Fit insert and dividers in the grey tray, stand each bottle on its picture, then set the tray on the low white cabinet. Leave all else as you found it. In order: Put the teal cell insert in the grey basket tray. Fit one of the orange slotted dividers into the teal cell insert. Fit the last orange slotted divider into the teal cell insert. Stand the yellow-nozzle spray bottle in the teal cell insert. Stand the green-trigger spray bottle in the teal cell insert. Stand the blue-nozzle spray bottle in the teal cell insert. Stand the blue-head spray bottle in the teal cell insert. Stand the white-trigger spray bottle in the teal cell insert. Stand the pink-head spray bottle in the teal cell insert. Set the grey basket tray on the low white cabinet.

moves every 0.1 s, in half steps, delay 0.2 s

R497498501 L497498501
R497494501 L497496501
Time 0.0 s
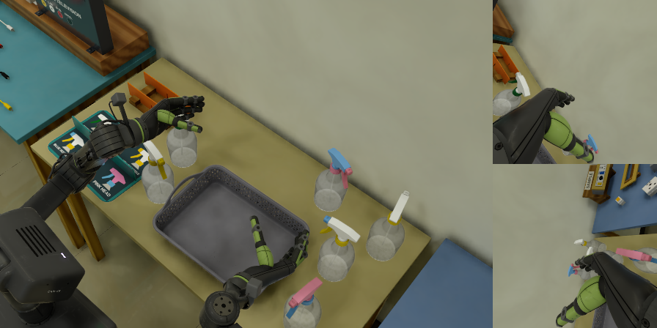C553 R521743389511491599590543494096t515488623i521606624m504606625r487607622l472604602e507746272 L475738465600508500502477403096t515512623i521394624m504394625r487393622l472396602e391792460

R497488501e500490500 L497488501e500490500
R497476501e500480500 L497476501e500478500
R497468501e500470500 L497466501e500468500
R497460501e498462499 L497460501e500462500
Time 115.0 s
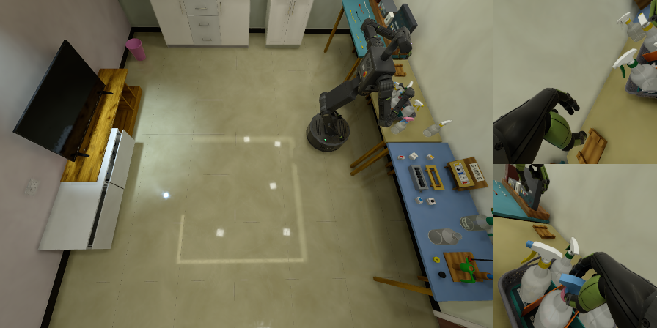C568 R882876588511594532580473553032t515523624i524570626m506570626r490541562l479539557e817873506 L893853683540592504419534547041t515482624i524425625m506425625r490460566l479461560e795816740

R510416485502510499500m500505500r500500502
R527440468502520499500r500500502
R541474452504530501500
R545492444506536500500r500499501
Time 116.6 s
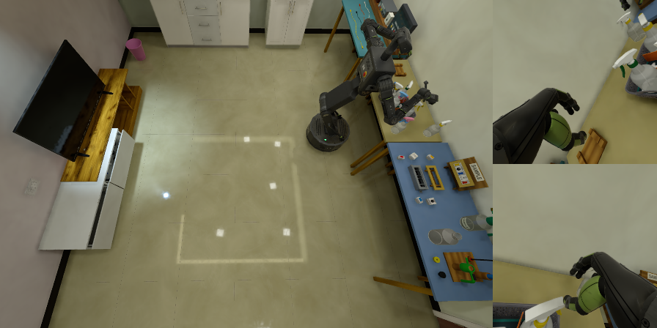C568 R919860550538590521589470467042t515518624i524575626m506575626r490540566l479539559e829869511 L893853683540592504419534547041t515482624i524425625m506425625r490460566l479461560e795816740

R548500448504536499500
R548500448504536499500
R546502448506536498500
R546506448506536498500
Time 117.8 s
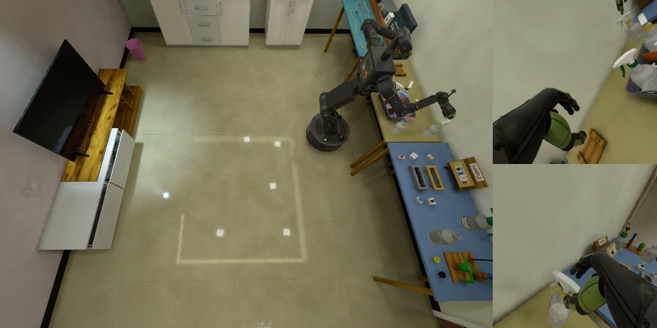C568 R953865516547588495536476410042t515518624i524575626m506575626r490540566l479539559e851858528 L893853683540592504419534547041t515482624i524425625m506425625r490460566l479461560e795816740

R520504476502516499500
R509500487
R500498494500502500500
R497498497
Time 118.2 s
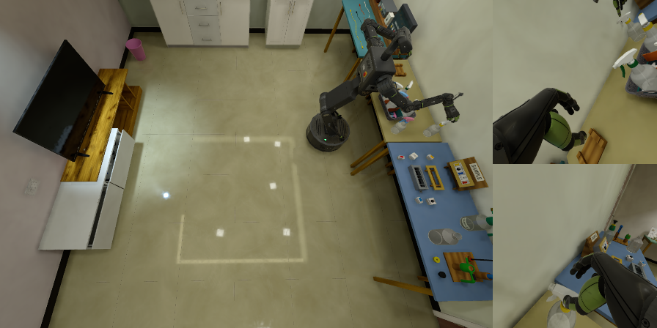C568 R959866510546588490523477405042t515518624i524575626m506575626r490540566l479539559e856851532 L893853683540592504419534547041t515482624i524425625m506425625r490460566l479461560e795816740

hold
R498502499
R496522499
R496542499501502498500
R496550499
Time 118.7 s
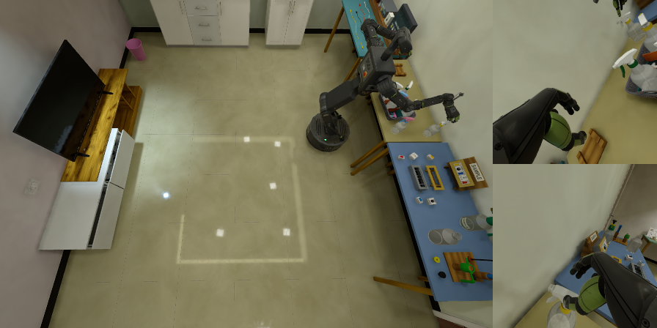C568 R958867510546588490523477405042t515518624i524575626m506575626r490540566l479539559e856852532 L893853683540592504419534547041t515482624i524425625m506425625r490460566l479461560e795816740

R496548499
R496536499
R496520499
hold
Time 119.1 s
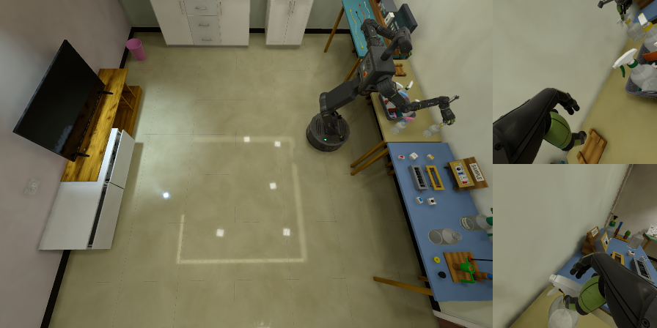C568 R958878510547588490522478405042t515518624i524575626m506575626r490540566l479539559e854856533 L893853683540592504419534547041t515482624i524425625m506425625r490460566l479461560e795816740

hold
R498498499t500505500i500493500m500494500
hold
Rt500505500i500493500m500494500
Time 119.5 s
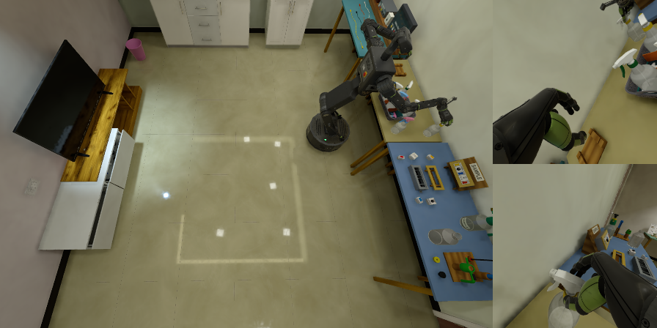C568 R958880510547588490522478405042t515518624i524575626m506575626r490540566l479539559e853856533 L893853683540592504419534548041t515482624i524425625m506425625r490460566l479461560e795816740

Rt500504500i500493500m500494500
Rt500504500i500493500m500494500
Rt500504500i500493500m500494500
Rt500505500i500493500m500494500
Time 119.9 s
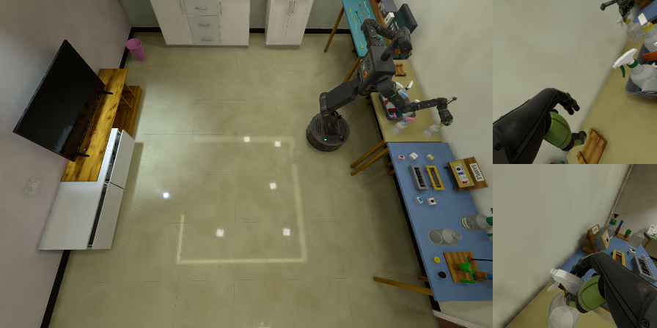C568 R958880510547588490522478405027t515524624i524565626m506567626r490540566l479539559e853856533 L893853683540592504419534547041t515482624i524425625m506425625r490460566l479461560e795816740

Rt500505500i500493500m500494500
Rt500500499i499498499m500494499
Rm500494500
Rt501507499i499494498m500498499
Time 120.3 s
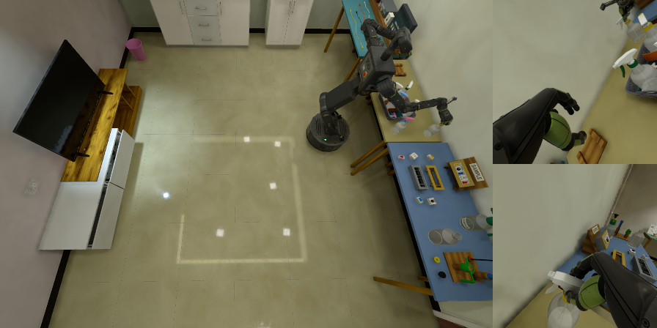C568 R958880510547588490522478405017t515527625i525560627m506560626r490540566l479539559e853856533 L893853683540592504419534547041t515482624i524425625m506425625r490460566l479461560e795816740

Rt501514497i499492498m500498498r500501498l500500498
Rt502519496i499490498m500496497r500500497
Ri498490497m500494497l501500497
R498494499r500500497
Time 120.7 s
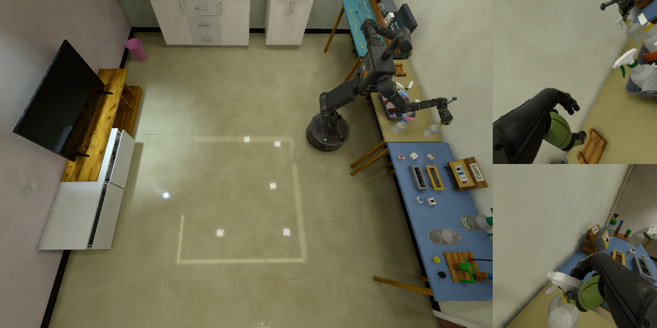C568 R958880510547588490522478405016t515528624i524558626m506559625r490540565l478539558e853856533 L893853683540592504419534547041t515482624i524425625m506425625r490460566l479461560e795816740

R496470501t501516496r500500497l501501498
R494446510500498500500l501501498e506486492
R491444542500492500500r500500497l500500498
R487454574502488499500t503516495l500500498
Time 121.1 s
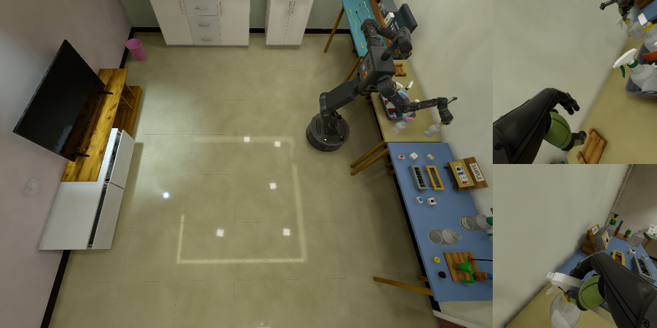C568 R958876511547588491522478405015t514528625i524558626m507559625r491540561l479540555e854855532 L893853683540592504419534548041t515482624i524425625m506425625r490460566l479461560e795816740

R484466593502484499500
R481472600502484499500r499501498l500501498
R481476600502484501500
R483474598501484502500
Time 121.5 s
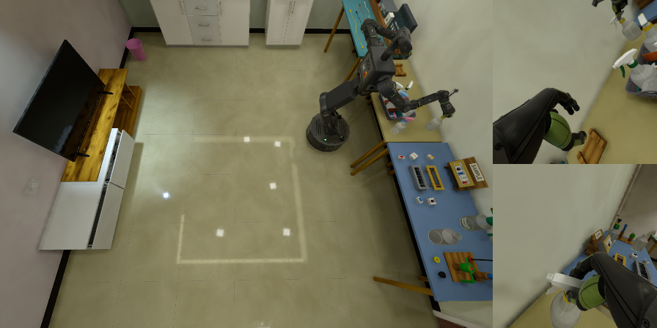C568 R955867528548588496531479407015t514528624i524558626m507559625r491540559l479540553e853858537 L893853683540592504419534547041t515482624i524425625m506425625r490460566l479461560e795816740

R481476598501484502500r500501499l500501499e505500534
R481476600502484501500e506498536
R483474600502484499500e507494542
R481474600502484499500t504516496r500501499e507492540
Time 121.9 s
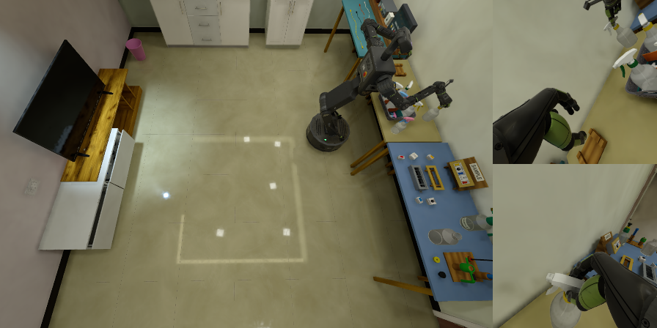C568 R951862551547588502542479412015t514528624i524558626m507559625r490541557l478541552e854858545 L893853683540592504419534547041t515482624i524425625m506425625r490460566l479461560e795816740

R475474598502484501500e510484522
R467478594502482501500e512482507
R450484582502482501500e502498506
R430490571502484501500e494510500
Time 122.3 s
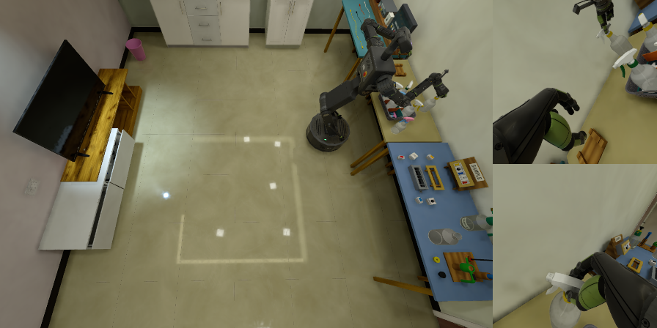C568 R946857574546588509553481417015t514528625i524558626m507558625r490542556l478542551e856856550 L893853683540592503419534547041t515482624i524425625m506425625r490460566l479461560e795816740

R413496553502486501500e487520483
R401504531502486501500e477532477
R398512513502488501500e469542477
R403512501501490502500e468540480
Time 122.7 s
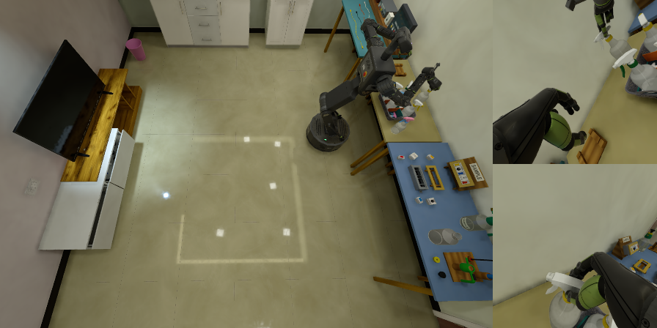C568 R930855588544588515562482424015t515528625i524558626m507558625r490542556l478542551e853860548 L893853683540592503419534548041t515482624i524425625m506425625r490460566l479461560e795816740

R425510498501494502500e473530484
R448506498500496500500
R472504497
hold
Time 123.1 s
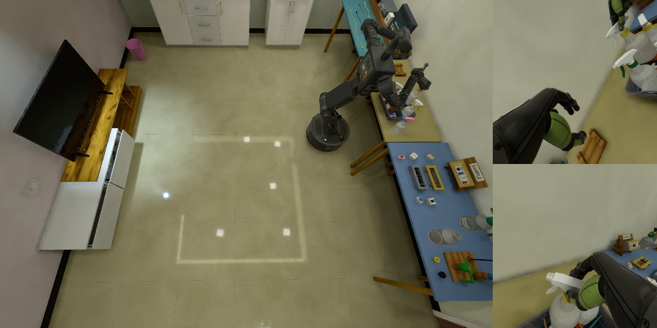C568 R912858590543588519567483428015t515528625i524558626m507558625r490542556l478542551e847867544 L893853683540591504419534548041t515482624i524425625m506425625r490460566l479461560e795815740

hold
hold
hold
hold
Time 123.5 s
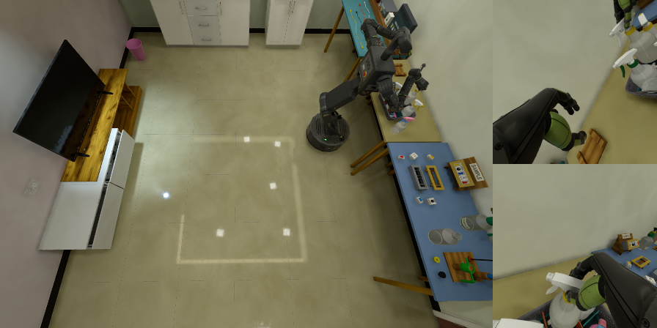C568 R910858590543588519568482429015t515528625i524558626m507558625r490542556l478542551e846868544 L893853683540592504419534547041t515482624i524425625m506425625r490460566l479461560e795816740

hold
R501520496502500501500
R502546493
R500558494
R498558499
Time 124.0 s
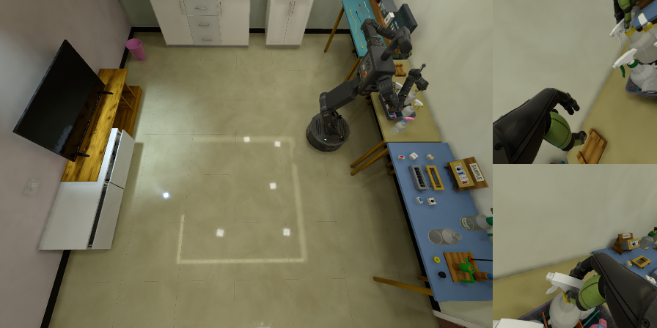C568 R910862589542589520568484428015t515528625i524558626m507558625r490542556l478542551e844870543 L893853683540592503419534547041t515482624i524425625m506425625r490460566l479461560e795816740

R498552499e478518487
R498546499
R498532499
R498520499t502513497i499494498m499495498r500501500
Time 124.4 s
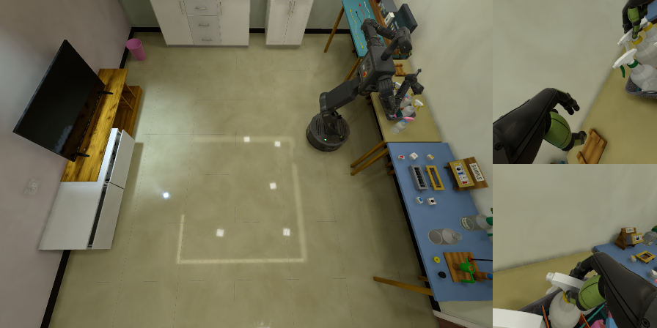C568 R910874589542588520568483428015t515528625i524558626m507558625r490542556l478542551e838875540 L893853683540592503419534548041t515482624i524425625m506425625r490460566l479461560e795816740

Rt501504499i500498499m500498499r500501500
Rt500499500i500501500m500501500r500499500
Rt500497500i499503500m500503500r500499500
Rt500495500i500505500m500505500
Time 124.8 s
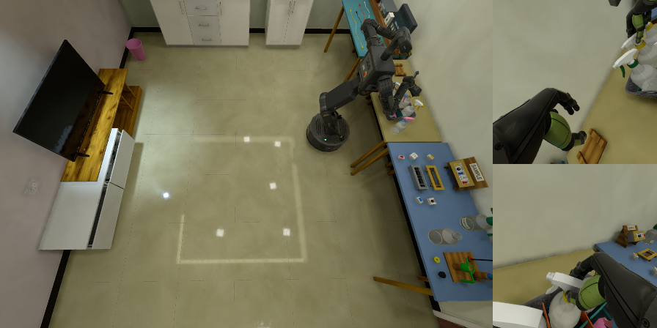C568 R910878589542588520568483428017t515527625i525559626m506559625r490543556l478542551e837876540 L893853683540592504419534547041t515482624i524425625m506425625r490460566l479461560e795816740

Rt500491500i499514499m500512500r500499504l501498502
Rt500496500i500510499m500509500l501498503
R497498497t500501500i499506499r500499507l500498506
R497494497m500501500l500499505 L497500495t500495500i500505500m500505500
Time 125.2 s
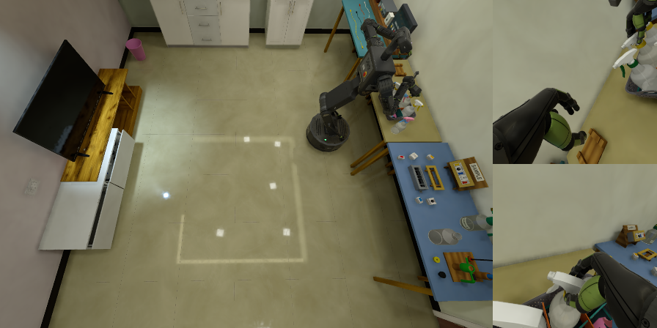C568 R910879589542589520568484429035t514520625i524570626m506569625r490541559l479540553e837876540 L893853683540592504419534548041t515482624i524425625m506425625r490460566l479461560e795816740

R499468498i500499500r500500504 L496510485501508502500
R499440496500498500500t500496500i500505500m500505500l500500502 L496524470499518502500t500495500i500505500m500505500
R491434484494488500500r500500502l500500502e527474484 L497538459497526503500t500499500i500501500m500501500
R486444471487476499500i500504500 L495546452497532505500t500495499i500502499m500503499r500500499l500500499
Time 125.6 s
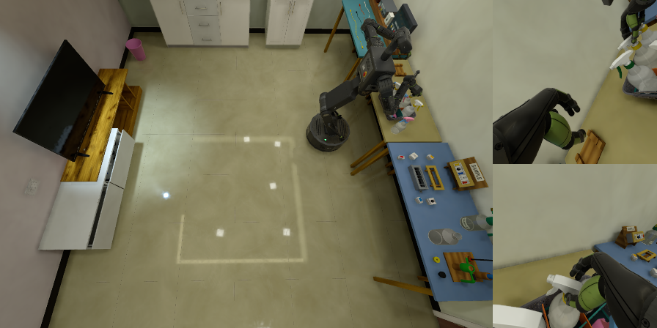C568 R910872589542588520568483429034t515522625i524571625m506571625r490541564l479539558e839874541 L893856680539592501422533553032t515477624i524430625m506430625r490460566l479461560e797815740

R483460461485470500500 L494548448497534505500t500498500i500502500m500502500r499500500l500499500
R480476458485466500500 L494548446497532505500t500496499i500502500m500503499l500500499
R480484458483466498500 L494548448497532505500t501492499i499504500m500504499r500499498l501499498
R481486460483466498500 L494548448497534505500t500498500i500501500m500501500r500499500l501500500
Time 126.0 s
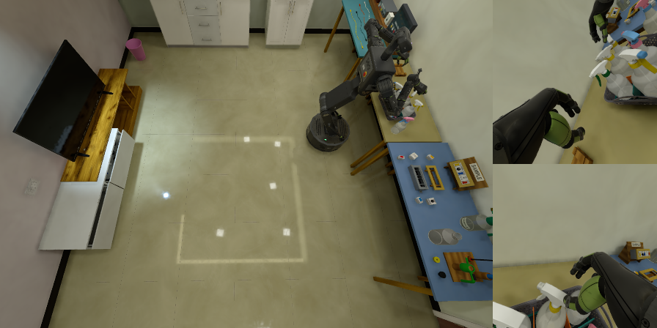C568 R907863581538590519582477447042t514519625i524575625m506575625r490540566l478539560e840870529 L893867668535593489436532569027t515474624i524432625m506432625r490460566l478461559e805815739

R481486460485466500500 L497548449497534505500t500502501i500499500m500499501r500500501
R481488460485466500500e474476426 L496550447497534505500
R481490460483466498500 L496550447497534505500l500500501e567510480
R481492460483466498500 L496548447499534504500
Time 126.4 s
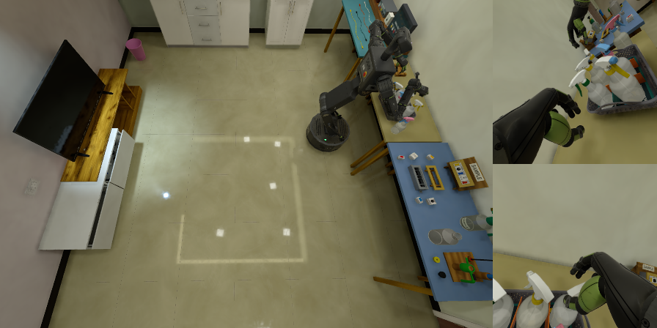C568 R903861573534592517592471473042t514519625i524575625m506575625r490540566l478539560e835866513 L892878657527594479454531583025t515473624i523433625m506433625r490460566l479461559e818817736

R481494460485466500500 L496546447499534504500t500501500
R480494458485466500500 L494548446497534505500
R479496460483466498500 L495544450495532503500
R479498460483466498500 L496540454497528503500
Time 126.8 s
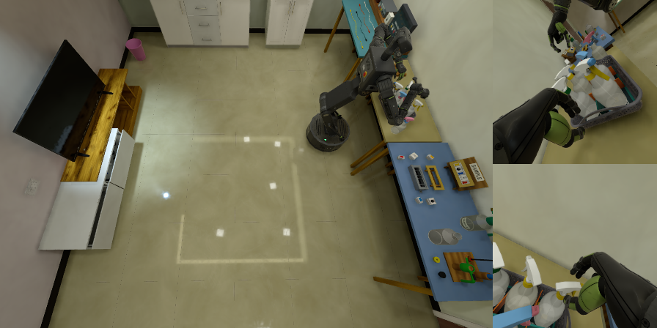C568 R899860564531594514595469502042t514519625i524575625m506575625r490540566l478539560e827859498 L892889645516595472476531592026t515474624i523432625m506432625r490460566l479461560e832823730

R481498460485466500500 L497530466499522502500
R481498460485466500500 L498520476499514502500
R481498460484466500500 L497510488500508500500
R481498462483466498500
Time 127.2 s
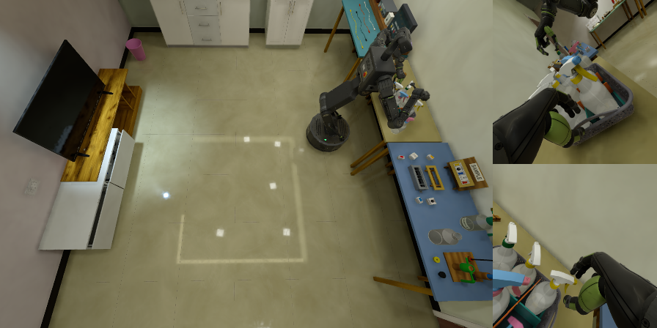C568 R895860555528595510590470531042t514519625i524575625m506575625r490540566l478539560e817850486 L891897637509594468491533594027t515474624i523432625m506432625r490460566l479461560e840830724

R481500462483466498500
R479502462484466500500
R479500462485466500500
R481502460484466500500
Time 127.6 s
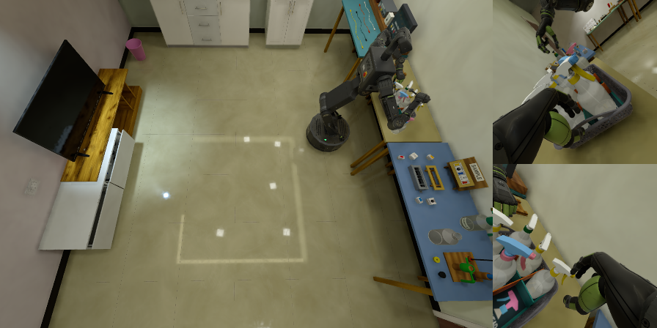C568 R891860546527596505579475556042t514519625i524575625m506575625r490540566l478539560e808840478 L891897637509594468492533594027t515474624i523432625m506432625r490460566l479461560e840831724

R481504462484466500500
R479504462483466498500
R479506462483466498500
R479506462484464500500
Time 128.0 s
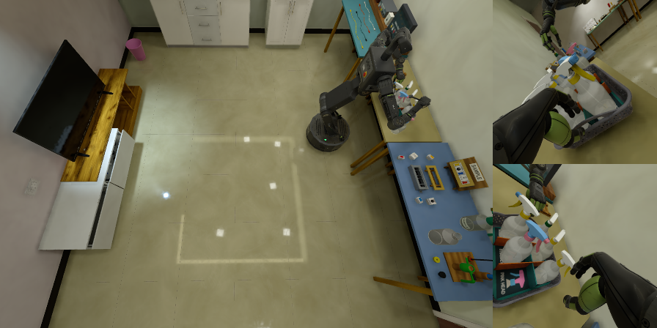C568 R888861537527596500561483577042t514519625i524575625m506575625r490540566l478539560e801832474 L891897637509594468492533594027t515474624i523432625m506432625r490460566l479461560e840831724

R479508462484464500500
R479508462483466498500
R479508462483466498500
R479510462484466500500
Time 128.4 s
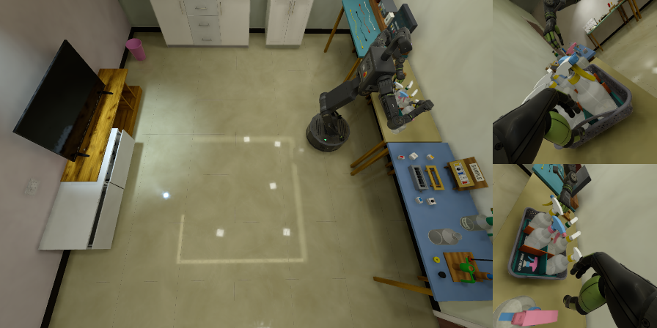C568 R884863528529596495539493592042t514519625i524575625m506575625r490540566l478539560e797828473 L891897637509594468492533594027t515474624i523432625m506432625r490460566l479461560e840831724

R480510464484468500500
R483510467485470500500
R487508475489478499500
R490504486492486500500
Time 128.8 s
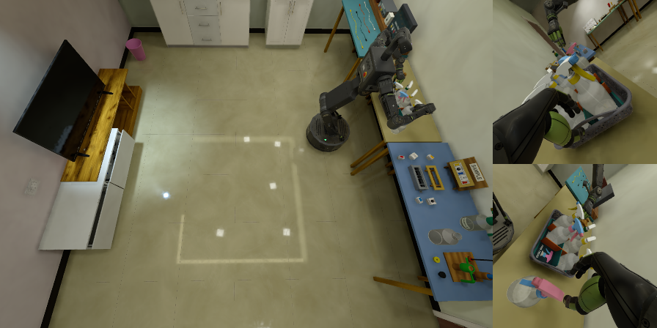C568 R880865520531595491515504599042t514519625i524575625m506575625r490540566l478539560e796826473 L891897637509594468492533594027t515474624i523432625m506432625r490460566l479461560e840831724

R494500493
hold
R498498501500500500500
hold
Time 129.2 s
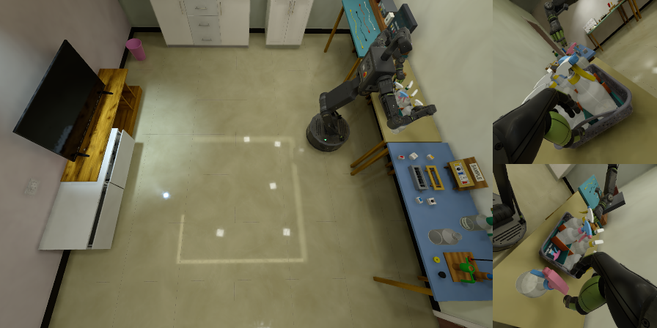C568 R879866517531595490509508599042t514519625i524575625m506575625r490540566l478539560e796826473 L891897637509594468492533594027t515474624i523432625m506432625r490460566l479461560e840831724

R499502502
R499520502
R499542502499500498500
R499550502
R498546501499500498500
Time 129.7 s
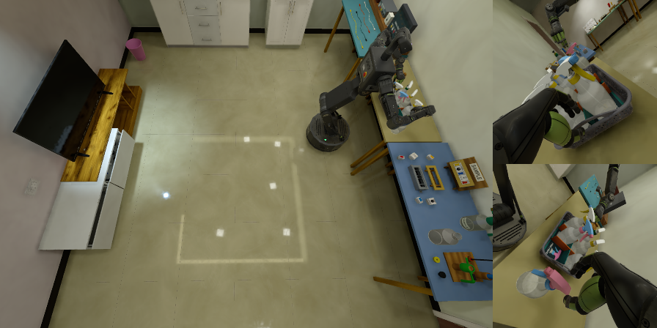C568 R879871518531594490509508599042t514519625i524575625m506575625r490540566l478539560e795827473 L891897637509594468492533594027t515474624i523432625m506432625r490460566l479461560e840831724

R498534501
R498520501
R499508502
hold
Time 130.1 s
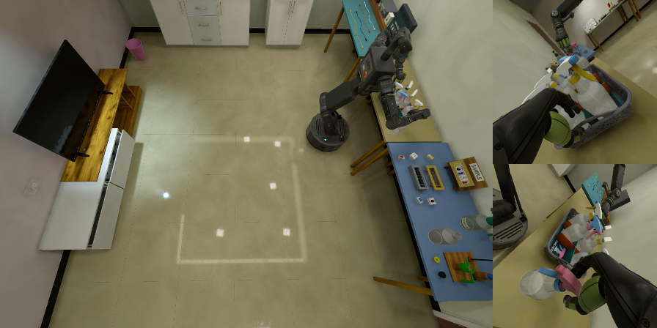C568 R879879518532594490509508599042t514519625i524575625m506575625r490540566l478539560e795829473 L891897637509594468492533594027t515474624i523432625m506432625r490460566l479461560e840831724

hold
Rt501507500i500496500m500495500
hold
Ri500495500m500495500
Rt500505500i500496500m500495500
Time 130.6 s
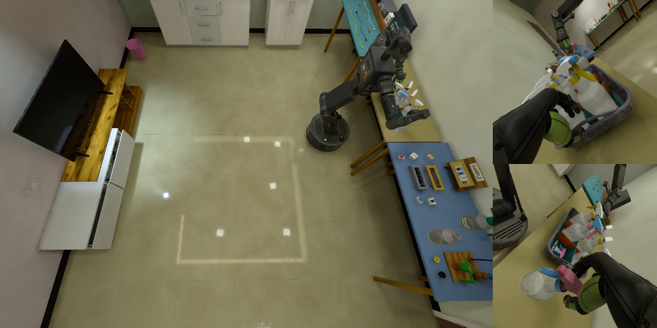C568 R879880518532594490509508599037t515522625i524573625m506573625r490540566l478539560e795829473 L891897637509594468492533594027t515474624i523432625m506432625r490460566l479461560e840831724

Rt500505500i500496500m500495500
Rt500505500i500496500m500495500
Rt500505500i500496500m500495500
Rt500505500i500496500m500495500
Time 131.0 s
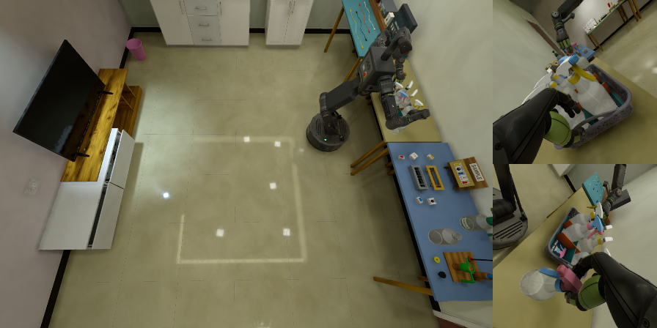C568 R879880518532594490509508599024t515528625i524568625m506567625r490540566l478539560e795829473 L891897637509594468492533594027t515474624i523432625m506432625r490460566l479461560e840831724

Rt500505500i500496500m500495500
Rt500500499i500495500m500500499
R498498501t500503499i500499500m500498499
Rt500509497i499498499m500496498r500500499l501500499
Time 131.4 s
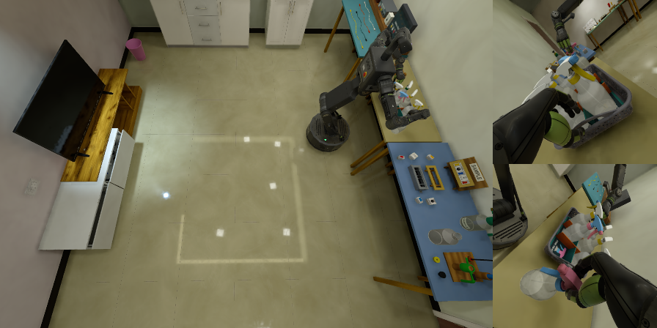C568 R879880518532594490509508599017t515531625i524564625m506563626r490540566l478539560e795829473 L891897637509594468492533594027t515474624i523432625m506432625r490460566l479461560e840831724

Rt501515496i499497499m500493498r500500497l501500497
Rt501517495i499494498m499492497
R498492501r500500497l501500497
R498468501i499493498r500500497l501500497
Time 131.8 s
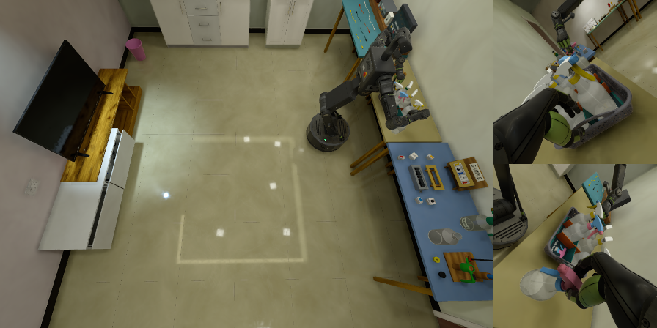C568 R879880518532594490509508599015t516533624i523564625m507562625r490540564l479539558e795829473 L891897637509594468492533594027t515474624i523432625m506432625r490460566l479461560e840831724

R499440504t501514496
R500416515499496498500r499500497l500500498
R499404525500492500500r499500497l500500498
R500398531500492500500
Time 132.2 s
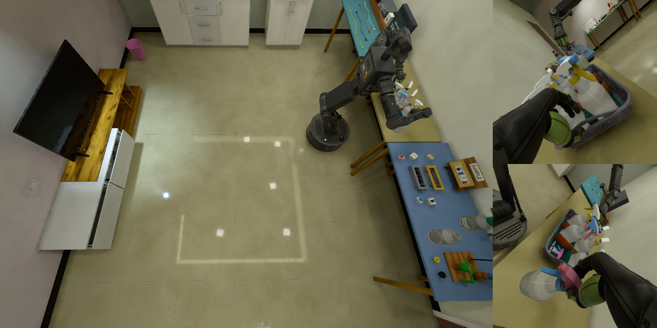C568 R879871518532594490508508599015t515533624i523564625m506562625r491540561l480539555e796827473 L891897637509594468492533594027t515474624i523432625m506432625r490460566l479461560e840831724

R503396534498490501500
R504402545498486501500r500501498l500501499e577508518
R505414559500482500500
R507442579500476500500
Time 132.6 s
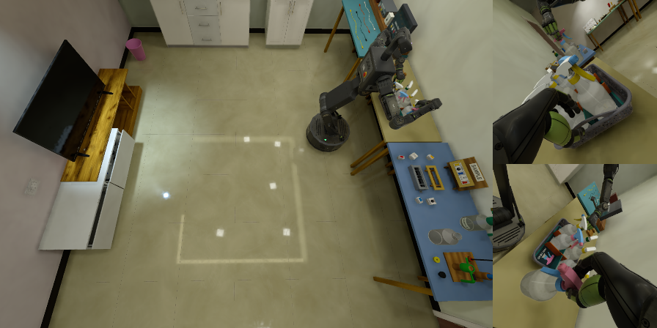C568 R880849525533594492501508600015t515533624i523564625m506562625r490540558l479539553e808829475 L891897637509594468492533594027t515474624i523432625m506432625r490460566l479461560e840831724

R510474597500472500500m500492497r500501499l500501499
R510510599500470500500
R510538591500472500500
R506562575500478500500r500502499l500501499
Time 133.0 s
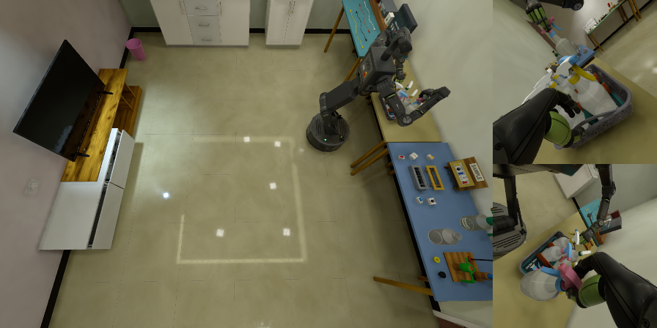C568 R882839544534594498482508598015t515533625i523564625m506562625r490541557l478541552e828833484 L891897637509594468492533594027t515474624i523432625m506432625r490460566l479461560e840831724

R503574557500482500500
R502564537502488499500
R502544522502492499500
R499522511
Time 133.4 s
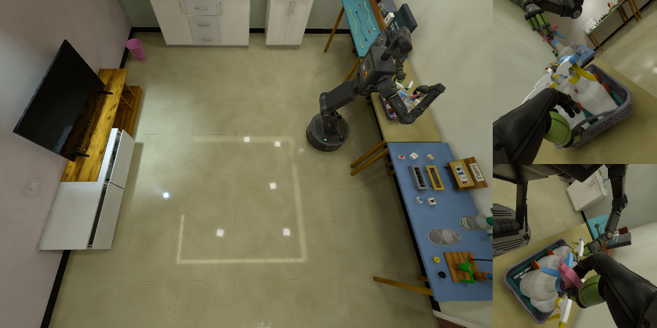C568 R884854559533594503466509594015t515533625i523564625m506562625r490543556l478542551e833841491 L891897637509594468492533594027t515474624i523432625m506432625r490460566l479461560e840831724

hold
R498498501
hold
hold
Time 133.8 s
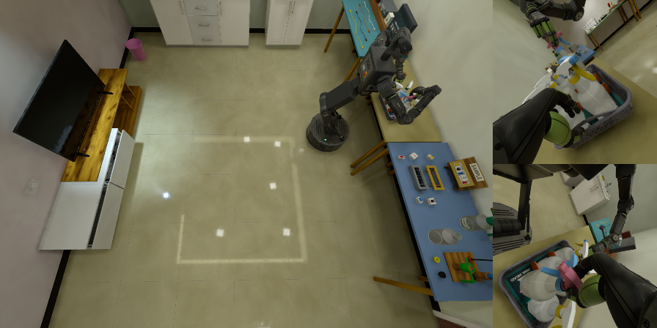C568 R884858562533594505464508593015t515533625i523564625m506562625r490543556l478542550e833843492 L891897637509594468492533594027t515474624i523432625m506432625r490460566l479461560e840831724

hold
hold
R498498501
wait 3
R497522503t500514496
R497546505
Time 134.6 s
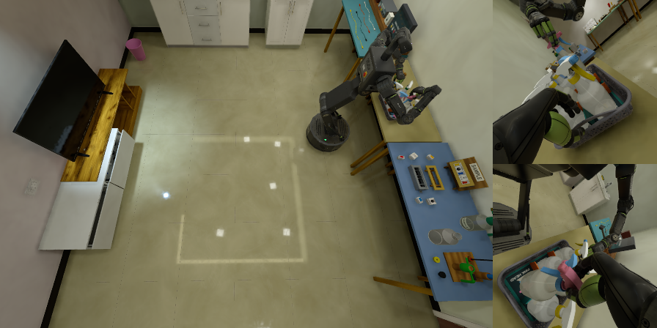C568 R884858562533594505464508593015t515533625i523564625m506562625r490543556l478542550e833843492 L891897637509594468492533594027t515474624i523432625m506432625r490460566l479461560e840831724

R497558503
R498558501
R498554499
R498546499
